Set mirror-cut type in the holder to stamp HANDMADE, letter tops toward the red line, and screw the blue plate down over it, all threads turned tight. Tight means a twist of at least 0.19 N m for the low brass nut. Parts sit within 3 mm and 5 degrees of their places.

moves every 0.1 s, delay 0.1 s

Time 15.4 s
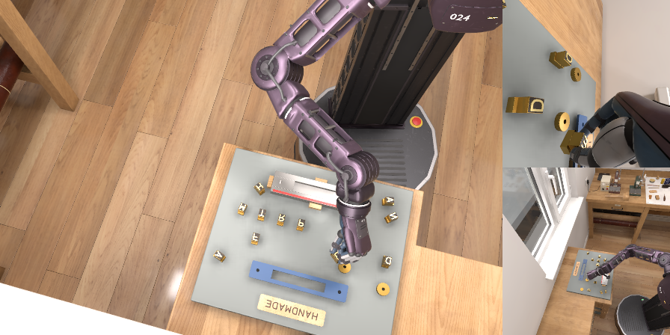C570 R550752297453583469554499416005t512527605i514553606m505538553r492534548l482534544e518715384

R501510505t502513496r499501499l500501499
R501505501500500501500
R501502500
hold
hold
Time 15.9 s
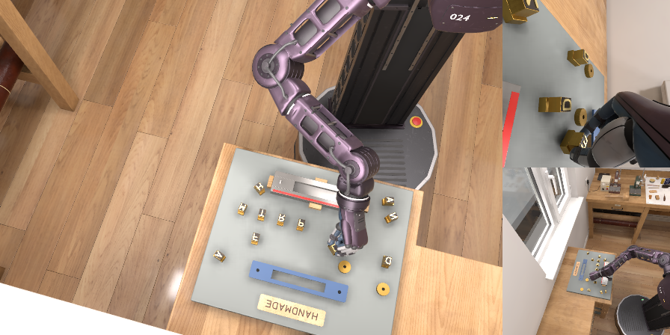C570 R550756299452583471551500414005t513527605i514553606m505538553r491535547l482535543e519717385

hold
R501500500t501506498i501494498
R501501501t499500500i500499500
R501500501t500498500i500502500
R501498501t500496500i500504500
R501490500t500489500i500510500m500499502r500500501l500500501
R501484500501500499500t500489500i499510500m500499506r500499505l500498504
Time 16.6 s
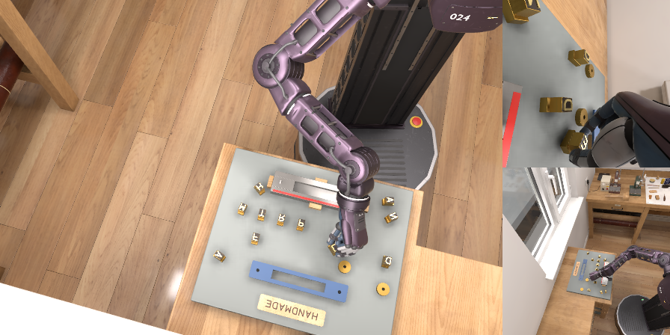C570 R550755300452583471551500414011t513524605i514556606m505538553r491535547l482535543e519716385

R500486500503500495500i499506500m500498506r500499504l500499503
R499493499506500489500m500500505l501498503
R497497498511500481500t500499500m500500504r500500502l501499504
R496498498516500474500
R496498497518500470500r500500502
